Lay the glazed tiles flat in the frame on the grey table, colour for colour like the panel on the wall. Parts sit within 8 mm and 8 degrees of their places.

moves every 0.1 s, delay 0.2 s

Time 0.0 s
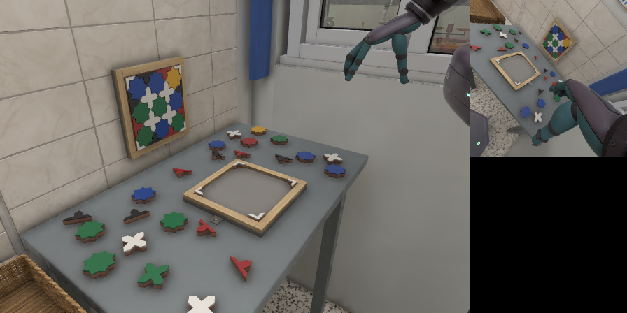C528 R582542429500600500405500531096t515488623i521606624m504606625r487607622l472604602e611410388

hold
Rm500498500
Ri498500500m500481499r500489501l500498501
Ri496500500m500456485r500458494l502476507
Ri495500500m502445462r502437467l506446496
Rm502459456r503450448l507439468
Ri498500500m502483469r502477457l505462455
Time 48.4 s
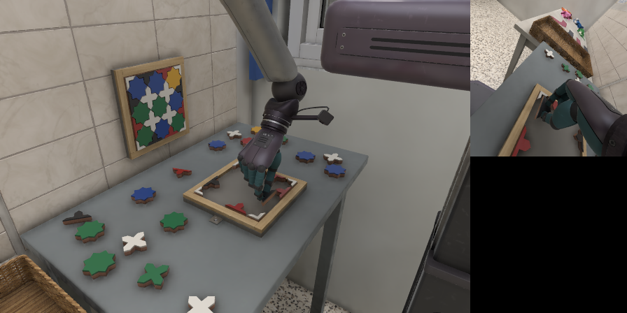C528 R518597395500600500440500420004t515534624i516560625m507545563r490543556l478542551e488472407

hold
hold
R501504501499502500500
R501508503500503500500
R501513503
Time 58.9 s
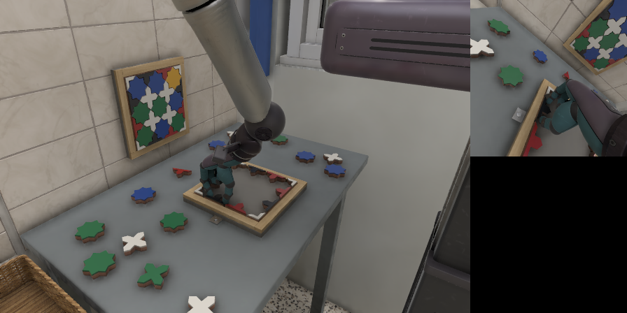C528 R491604402501600500421501561019t515523624i515570626m507545566r490542560l478541554e480475365

R502492500m500500502r500500502
R502480500m500500502r500500502l500500501e501483495
R496473507500498501500l500500501
R487474518500494501500
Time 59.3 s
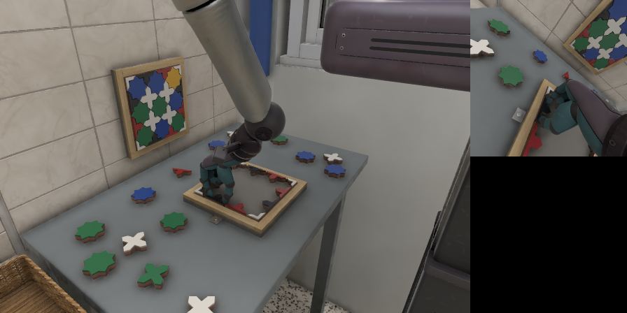C528 R491603402501600500421501561019t515523624i515571626m506543571r490541565l479539558e480475365

R476481532500490501500
R468489544500488500500
R463494551500486500500
R460497554500485500500e505493545
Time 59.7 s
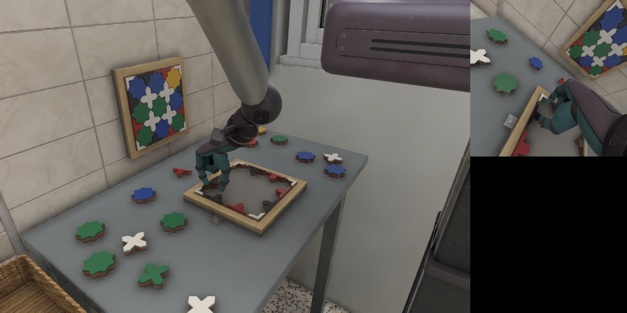C528 R487596406500600500418500557019t515523624i515571626m506543574r490541566l478539559e481468368

R459500555500485500500e506498544
R460503555501485500500
R464511550501486500500
R473521539501488501500
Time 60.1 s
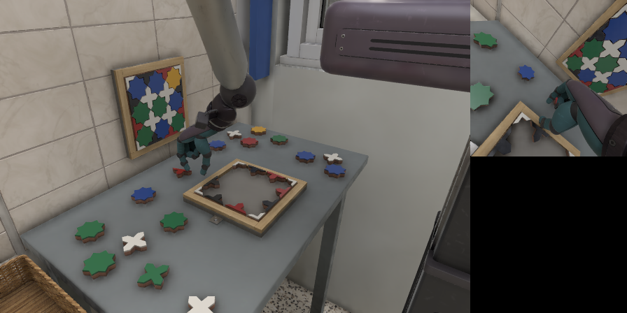C528 R474595422500600499410500544019t515523624i515571626m506543574r490541566l478539559e481465381

R483523526500490501500
R491517514
hold
hold
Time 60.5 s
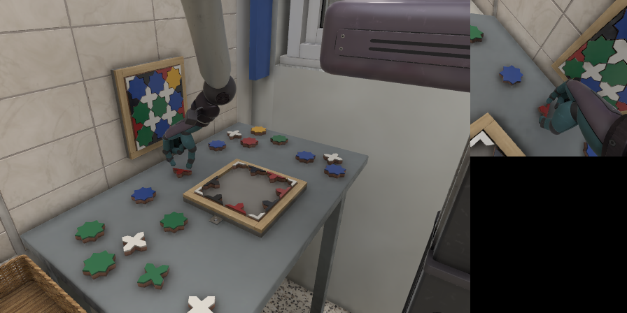C528 R464600435500600500405500531019t515523624i515571626m506543574r490541566l478539559e483469393

R501500500
hold
hold
R501507500t499504500i500493499
R501514500500501500500
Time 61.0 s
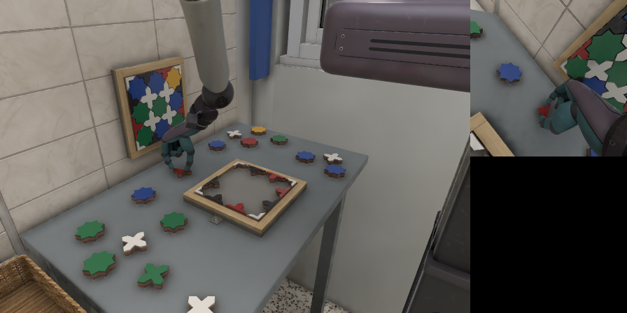C528 R463602436500600500404500528019t515523624i515571626m506543574r490541566l478539559e484472396

R501515500t500504500i500494500
R501510500t500504500i500496500
Ri500496500
Rt500504500i501495500
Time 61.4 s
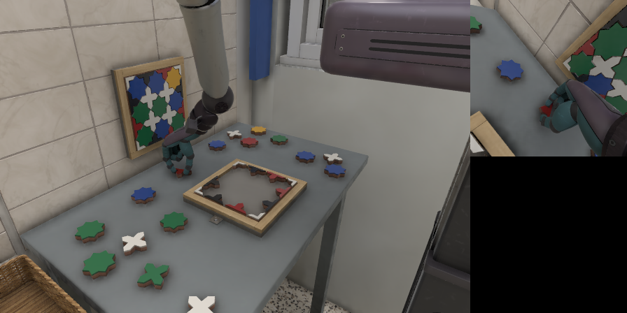C528 R463606436500600500404500529011t515527624i515564625m506543574r490541566l478539559e484475396

Rt500504500i500495500
Rt500504500i500495500
Rt500502499i500497499
R501498500t501508498i502492497m500500498r500500498l501500498
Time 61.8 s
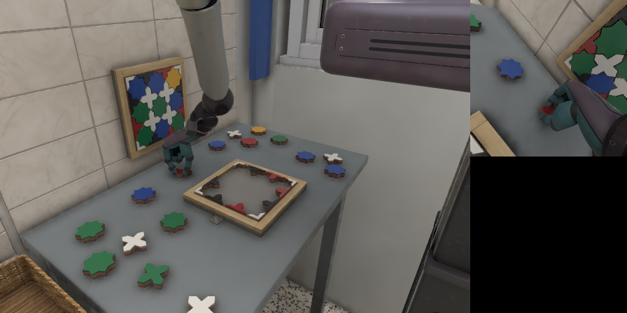C528 R463607436500600500404500529006t515531624i515560626m506543574r490541566l478539559e484476396

R501489500t501513496i502487495m500500497r500500497
R501478500500499500500t501514496m500500497l501501497e499483496
R504473499500493500500t502515495i502487495m500500497r500500497
R507473499500486500500m500500497r500500497l501500498
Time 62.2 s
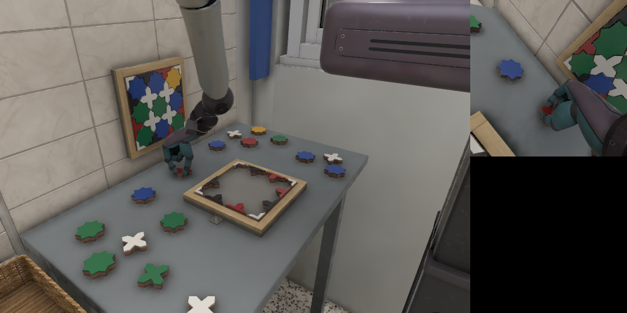C528 R463605436500600500404500529004t515531624i516558625m506543572r490541564l479539558e484475396

R514477498500480500500t502514496m500500497r500500497l500500498
R520481497500476500500i502486495m500500497r500500497l500500498
R525486495500475500500
R529491495500474500500m500500497r500501497l500501498
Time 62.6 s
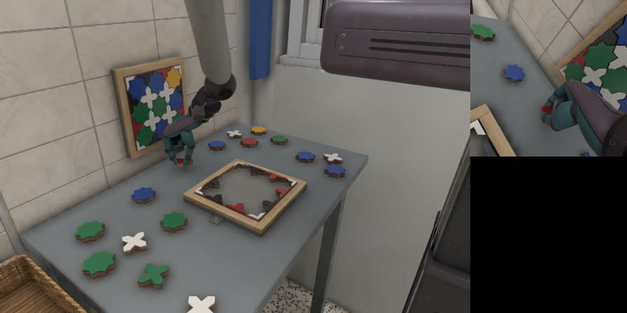C528 R465597436500600500401500515004t515532624i516558625m506544568r490541561l479540555e484469396

R530495494500474500500
R531497495499473500500m500500497r500501498l500501498e503510510
R531499494499473500500e502513507
R532499495499473500500m500501498r499501498l500501499
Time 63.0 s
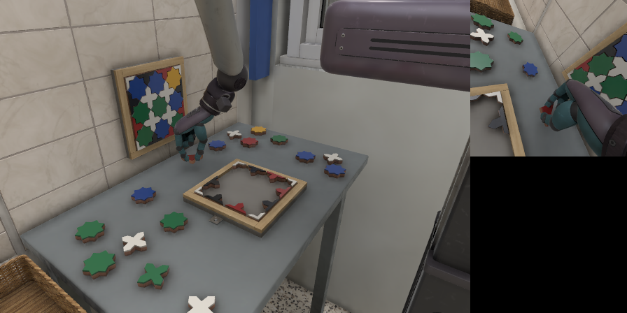C528 R473595434500600501401500487004t515532624i516558625m507544565r490541558l479541553e485468399

R531500494500473500500
R531499494500473500500
R531500494500474500500
R531500494499474500500
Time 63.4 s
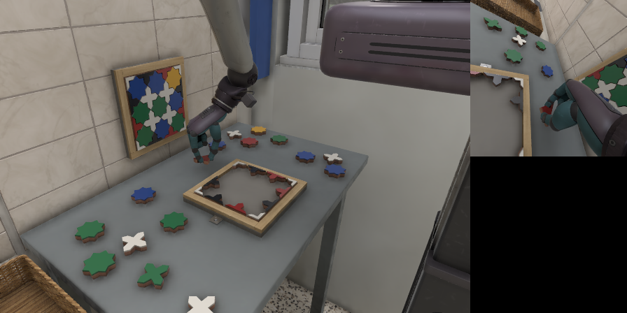C528 R483595433500600501409500459005t515532624i516558625m507545563r490542556l478542551e486471401

R531501495499474500500
R529503495499474500500
R524507496500476500500
R518510496500479500500
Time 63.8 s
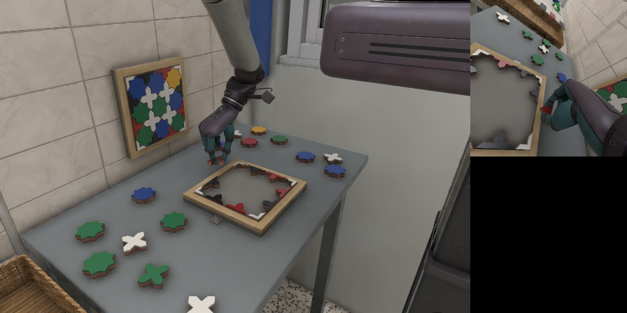C528 R492595431500600500424500435005t515532624i516558625m507545563r490542556l478542551e486475403

R511509498500486500500
hold
hold
hold
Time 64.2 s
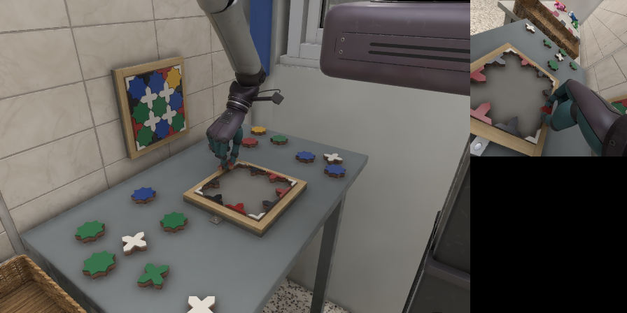C528 R497598430500600500440500420005t515532624i516558625m507545563r490542556l478542551e487480404

hold
R501504499500501500500
R500509499500502500500
R500513499
R500514500
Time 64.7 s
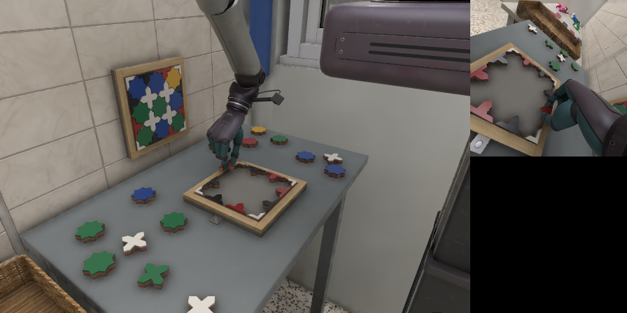C528 R497598430500600500441500419005t515532624i516558625m507545563r490542556l478542551e487480404

R501511500
R501508500
R501505500
hold
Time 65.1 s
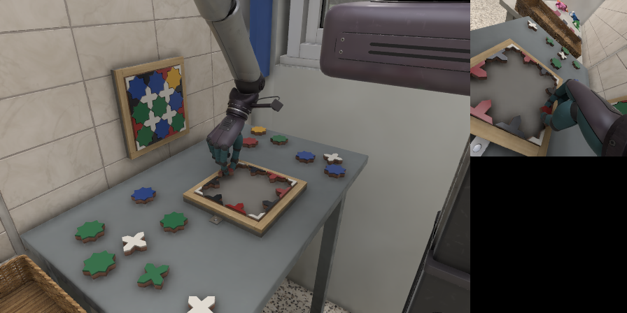C528 R497602430500600500440500420005t515532624i516558625m507545563r490542556l478542551e487483405

hold
hold
hold
Rt501507498i501493498
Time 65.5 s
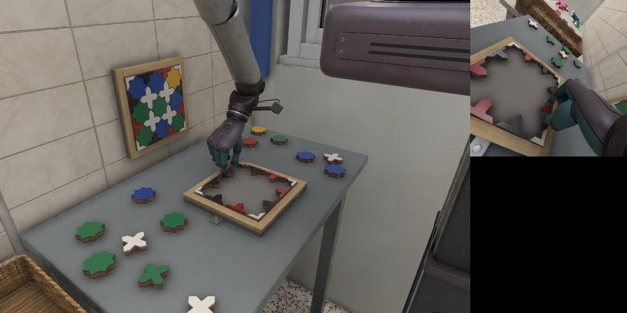C528 R497604430500600500439500420005t515532624i516558625m507545563r490542556l478542551e488484405

R501499500t500501500i500499500
Rt500498500i500502500
Rt500496500i500504500
Rt500490500i499512500m500500502r500499502l500499501
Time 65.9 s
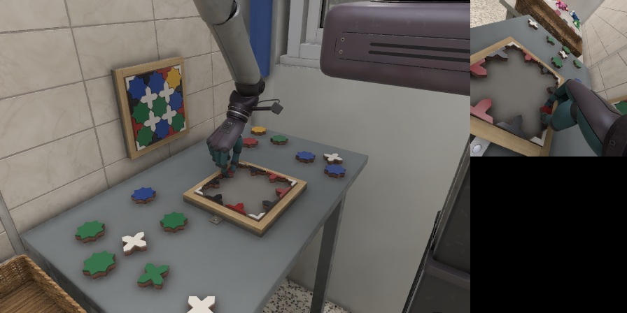C528 R497604430500600500439500420006t515531624i516559626m507545563r490542556l478542551e488484405

Rt500478500i499524500m500500504r501497503l500500503
Ri499522500m500499504r500499506l500499504
Rm500498508r500499504
Rt500496500m500499507r500500503l501498505
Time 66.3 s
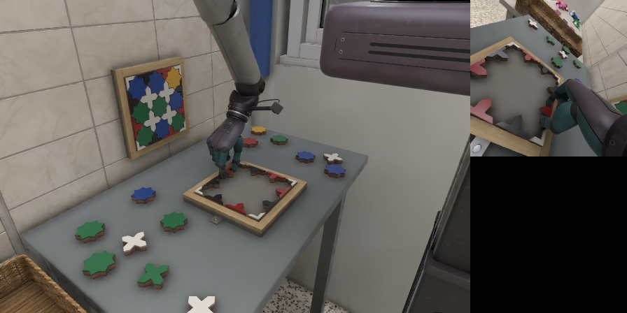C528 R497604430500600500439500420023t515520625i515572626m507545565r490541558l478541552e488484405

Rr500500502l501498503
Rm500501502r500500502l501499503
Rr500500502
R501492500m500500501r500500502
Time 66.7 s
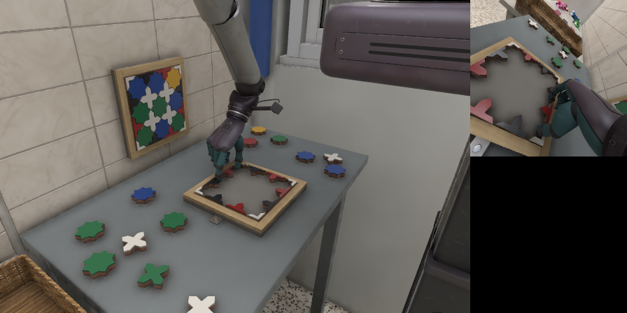C528 R497604430500600500439500420042t515508624i514586626m507543573r490540563l478539558e488484405

R501480500r500500502l500500501
R494473495
R482474487500499500500
R468481476500498500500
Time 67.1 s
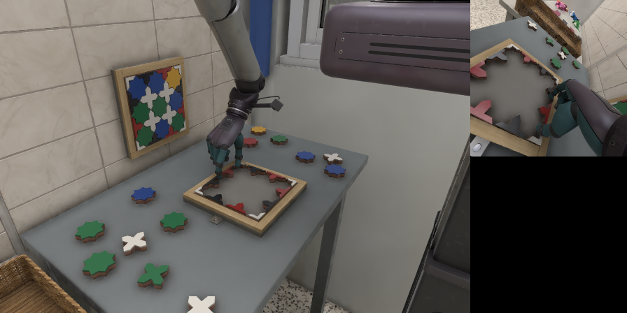C528 R497601430500600500439500420042t515508624i514586626m507543574r490540565l479539559e487483405

R456489468500497500500
R449495463500497500500e488487462
R445498460500497500500e489492461
R444499459500497500500e490494459
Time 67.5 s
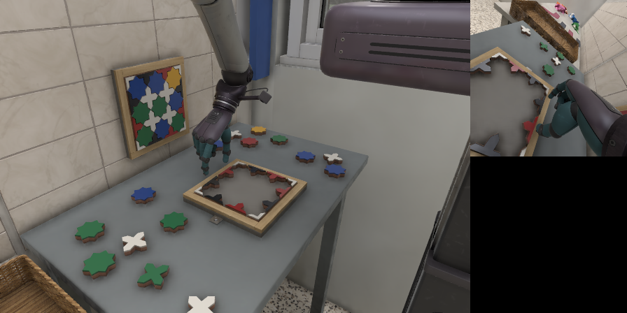C528 R487595423500600500441500419042t515508624i514586626m507543574r490540566l478539560e484476398

R443498459
R443499459500497500500
R444500459
R444499459500497501500
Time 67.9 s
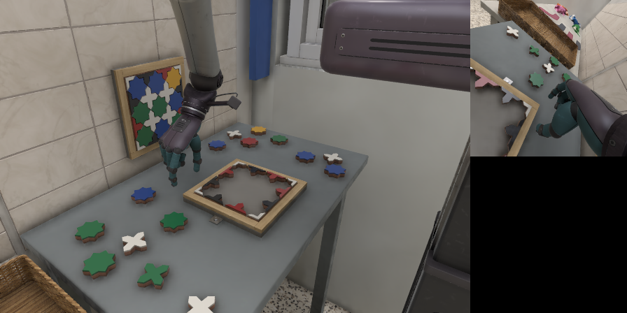C528 R469595410500600500444500417042t515508624i514586626m507543574r490540566l478539560e481473385

R444499459500497501500
R443498460500497501500
R443499460500497500500
R443500459e499514475
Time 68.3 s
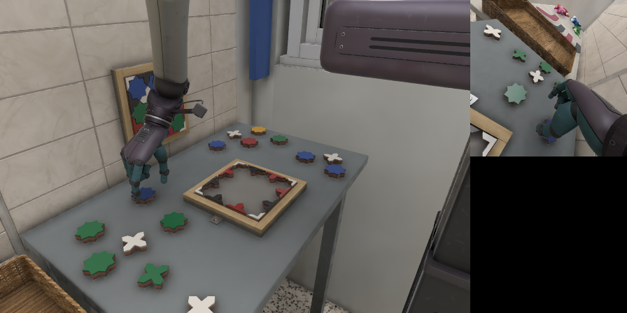C528 R454595399500600500446500416042t515508624i514586626m507543574r490540566l478539560e480472375

R444503460500497500500
R451510464
R461519472500498501500
R475522481500498501500
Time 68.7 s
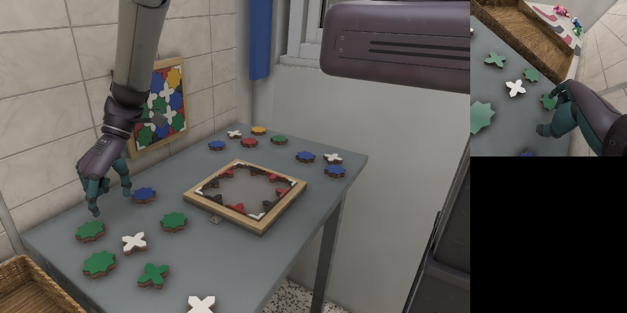C528 R434596384501600500449501414042t515508624i514586626m507543574r490540566l478539560e480475368

R487516489
R495508495
hold
hold
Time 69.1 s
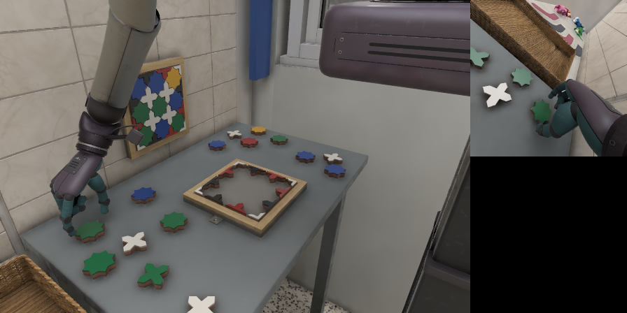C528 R425602378501600500451501413042t515508624i514586626m507543574r490540566l478539560e481484366

hold
hold
R502507501t500504500i500496500
R502514501500501500500
R502515501t500504500i500496500
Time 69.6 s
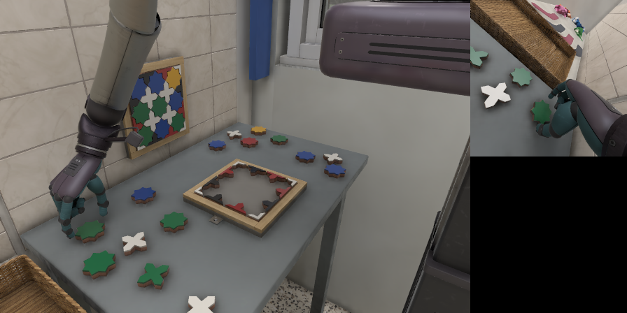C528 R425602378500600500451500413042t515508625i514586626m507543574r490540566l478539560e481485366

Rt500503500i500495500
Rt500503500i500495500
R501501500t500503500i500495500
Rt500504500i500494500
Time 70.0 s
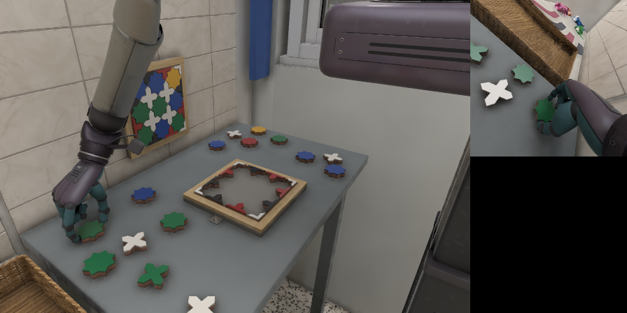C528 R425606378500600500450500413034t515513625i515580626m507543574r490540566l478539560e481488368

Rt500504500i500494500
Rt500499500i500499500
R501497500t501505499i501495499m500500499
R502488500t501511499i502489498m500500497r500500498l501500497
R503477501t501516498i502485497r500500497
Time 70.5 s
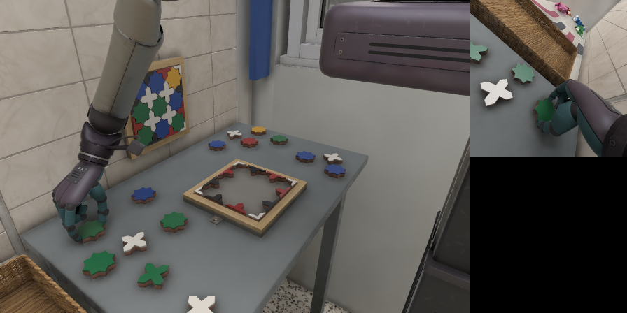C528 R425606378500600500450500413029t515515625i514575626m507543574r490540566l478539560e481489368

R512468505500503501500m500500497r500500497
R525465510500505500500t501516498i502485497m500500497r500500497l501500497
R542473515499508500500m500500497r500500497
R555484520499509500500m500500497
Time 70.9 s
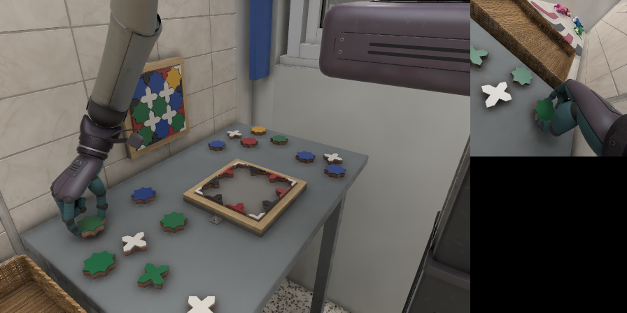C528 R426601378500600500450500414027t515517624i515574625m507543571r490540563l479539557e481484366

R563493523500510500500t501515497i501484497m500500497r500500497l500500498
R566497525500511500500
R567498526500511500500m500500497r500501497l500501498e501486513
R568499526500511499500e501491517
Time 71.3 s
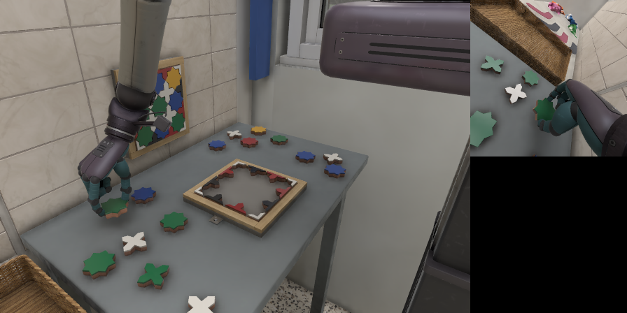C528 R440595384499600500442500419027t515517625i516574625m507544567r490540560l479539554e480472367

R568499526500511499500e501495519
R568499526500511499500m500501498r499501499l500501499e501500522
R568499526500511500500e501502524
R568499526500510500500e502507528
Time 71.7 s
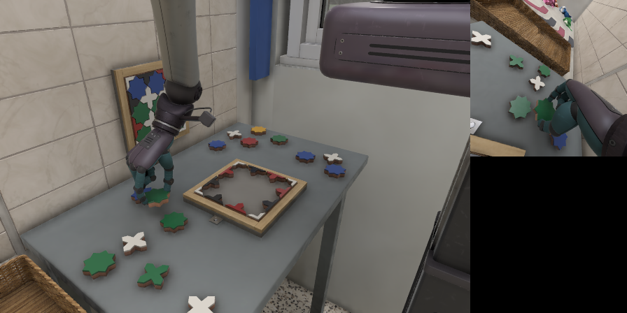C528 R460595393500600500432500426027t515517624i515574625m507544564r490540557l479540552e481468372

R568499526500510500500r500502499l500501499e503510531
R567500526500511500500
R567500526500511500500
R566500525500511500500
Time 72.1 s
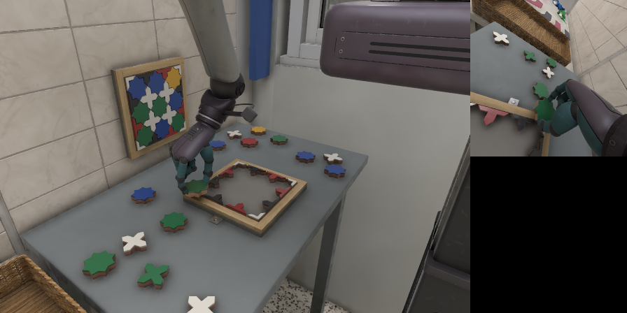C528 R481595401500600500424500434027t515517624i515573625m507545563r490541557l478541551e481469380

R558505522500510500500
R548509518500508500500
R531509511e507521520
R517506506500503499500
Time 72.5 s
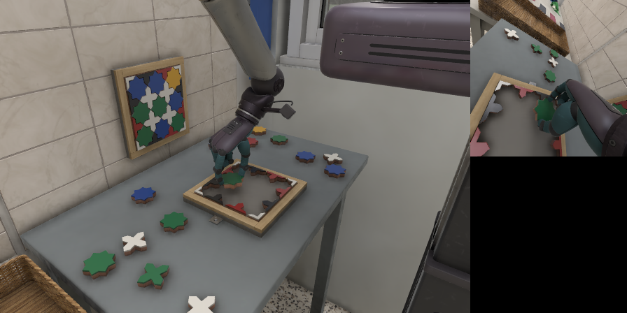C528 R499595409499600500418500443027t515517624i515573625m507545563r490543556l478542551e483475393

hold
hold
R502500500500500500500
hold
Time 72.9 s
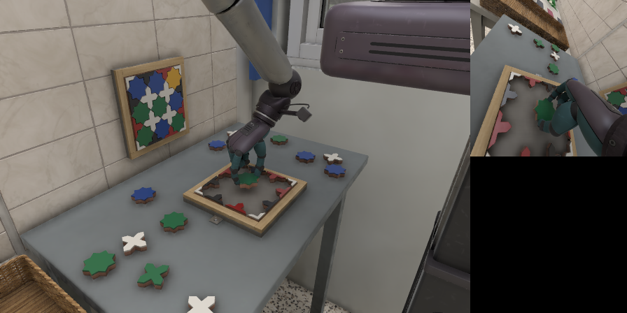C528 R508598413500600500415500448027t515517624i515573625m507545563r490543556l478542551e485479398

hold
R501503500
R501508500500499500500
R501512500
R501514500
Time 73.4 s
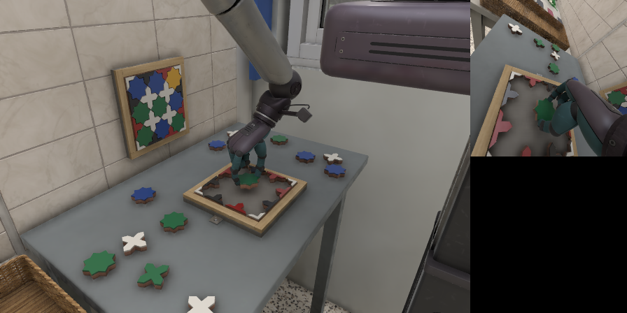C528 R508598413500600500415500448027t515517624i515573625m507545563r490543556l478542551e485480398

R501512500
R501508500
R501504500
hold
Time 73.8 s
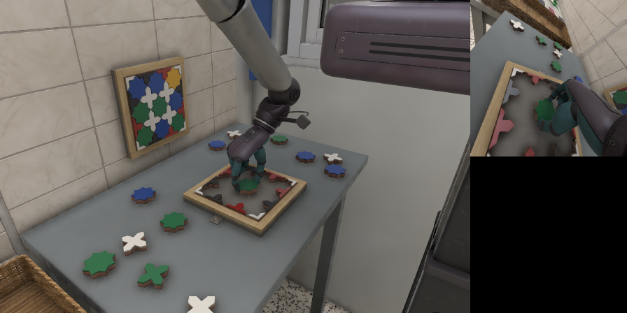C528 R508602413500600500415500447027t515517624i515573625m507545563r490543556l478542551e485483399

hold
hold
R501500500t500511499i501488498
Rt500504500i500496500
Rt500499500i500501500
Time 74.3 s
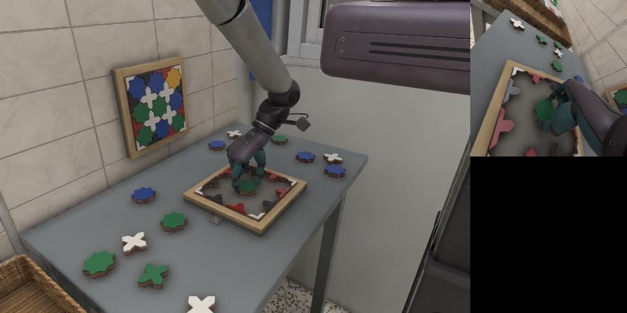C528 R508603413500600500415500447027t515517624i515573625m507545563r490543556l478542551e485484399

Rt500497500i500503500
Rt500496500i500504500
hold
Rt500499500i500503500m500499503r500499502l500499502
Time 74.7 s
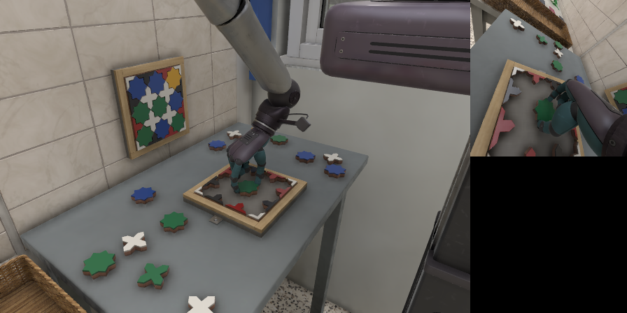C528 R508603413500600500415500447031t515514625i514576626m507545563r490543556l478542551e485484399

Rt500501500m500499507r500499504l500499503
R501497500i501501500m500498507r500497505l501498506
R501486500m500500506r500499506l500499504
R499475499t500501500m500500505l500500503
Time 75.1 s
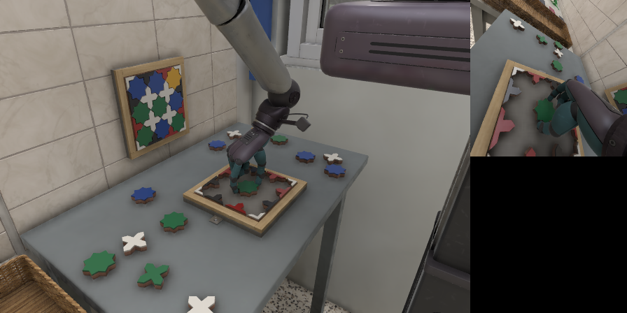C528 R508603413500600500415500447034t515513625i514579626m507543568r490541559l478541553e485484399

R487474490500501500500r500501503l500500502
R473479479500502500500r500500502e491470473
R458488467500503500500r500500502e490470464
R448494461500504500500l501500501e490471457
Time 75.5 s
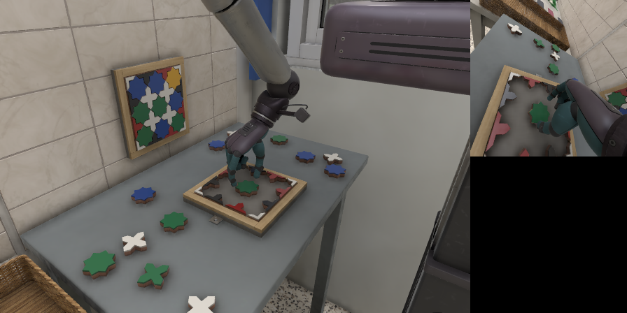C528 R507598412500600500415500447033t515514625i515579626m507543573r490541564l478540557e484479397

R443497456500505500500r500500501e492473454
R441498455500505500500e495475456
R440498455499505501500l500499501e497478459
R440499455500505501500e499479461
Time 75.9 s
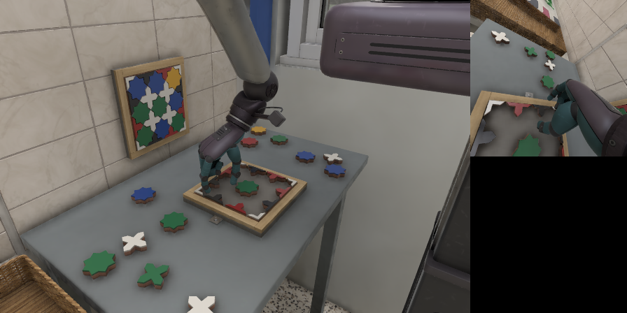C528 R490595399500600500413501451033t515514625i515579626m507543574r490541566l479540559e482470385

R440499455500505501500e500481461
R440499454500505500500e502484464
R441501454500505500500e502490466
R443505456500504501500e502497469
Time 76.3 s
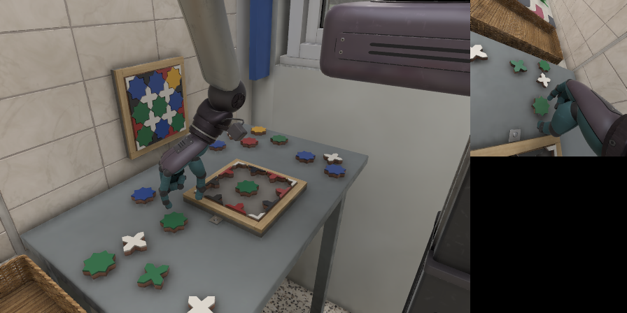C528 R471595385500600500410500456032t515514625i515579626m507543574r490540566l479539560e481463373

R453515464500504501500
R465524473500504501500
R480522484
hold
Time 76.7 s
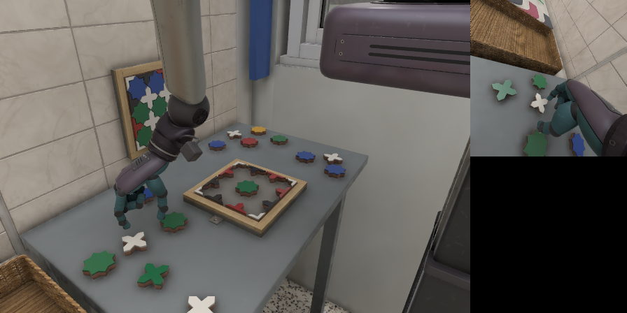C528 R455598372500600500408500460032t515514625i515579626m507543574r490540566l479539560e482461363

hold
hold
hold
hold
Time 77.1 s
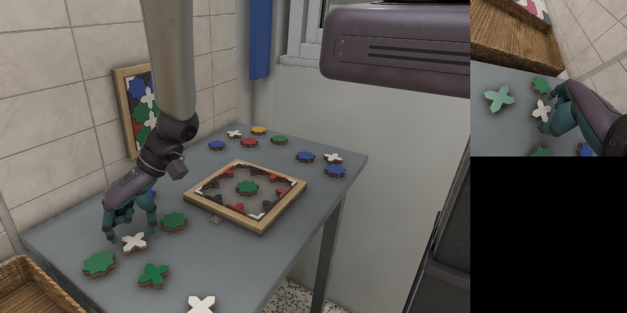C528 R451602369500600500407500462032t515514625i515579626m507543574r490540566l479539560e481466361

R501508500t500505500i500495500
R501515500500499500500
R502515500t500505500i500494500
Rt500504500i500494500
R501504500500500500500t500504500i500494500
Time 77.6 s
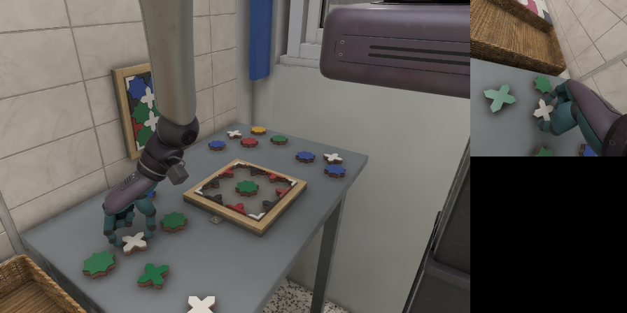C528 R451604369500600500408500462027t515517625i515576626m507543574r490540566l479539560e481468361

Rt500504500i500494500
Rt500505500i500493500
Rt500505500i500493500
Rt500502500i500495500
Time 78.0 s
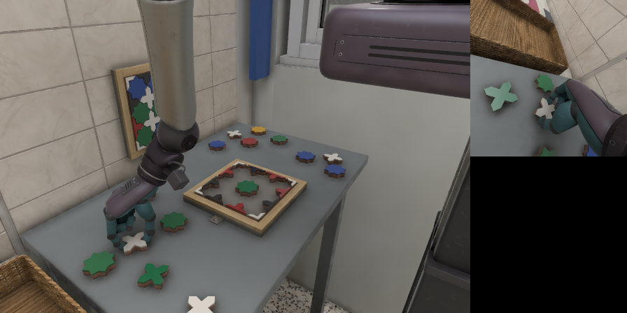C528 R451607369500600500408500462018t515522625i515568626m507543574r490540566l479539560e481471361

Rt500505499i500494498
Rt500507498i501493497m500500497r500500497l501500498
R502497501t500508498
R502488501t500510498i501492498m500500497r500500497l501500497
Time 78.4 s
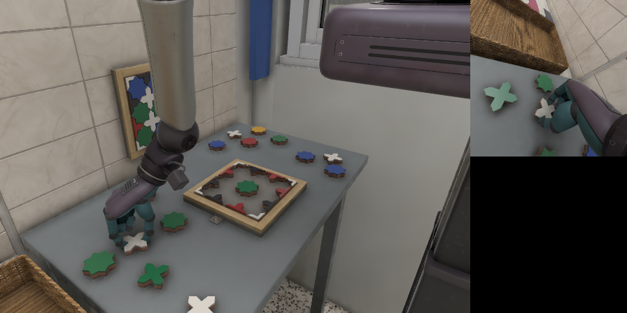C528 R451607369500600500408500462016t515523625i515565626m507543574r490540566l479539560e481471361

R503477501m500500497r500500497l500500497
R511468506500502500500m500500497r500500497
R523464512500503500500
R539472520500505500500i501491498m500500497r500501498l500501498e502476504
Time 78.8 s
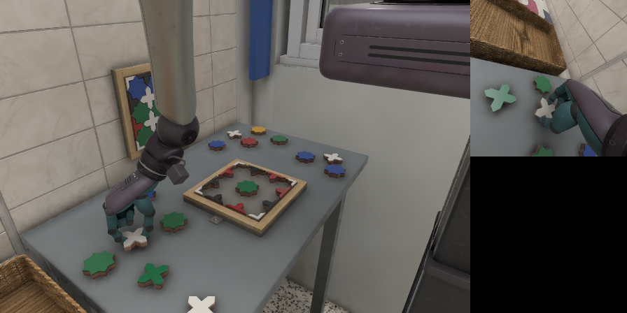C528 R451603369500600500408500462015t515524624i515565625m507543569r490540562l479539556e481468361

R551482527500506500500e500489508
R559492531500507500500m500501498r500501498e498503513
R563497533500507500500l500501499e497510518
R564499533500507500500r499501499e497515523
